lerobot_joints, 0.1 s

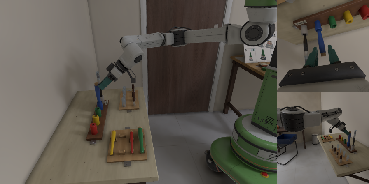R joints 70 81 -86 82 -132 56 -129, 960 -319 160, 67 -32 -67, 47 88 5, 35. Torso joints 388. Camera 1158 489 526, -39 -80 -46, -89 46 -4
{"j1.pos": 69.9, "j2.pos": 81.2, "j3.pos": -85.9, "j4.pos": 82.3, "j5.pos": -132.2, "j6.pos": 56.3, "j7.pos": -129.4, "grip.pos": 37, "t1.pos": 388.0}

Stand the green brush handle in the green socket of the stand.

{"j1.pos": 70.6, "j2.pos": 80.0, "j3.pos": -82.9, "j4.pos": 89.8, "j5.pos": -131.1, "j6.pos": 64.8, "j7.pos": -115.4, "grip.pos": 37, "t1.pos": 387.8}
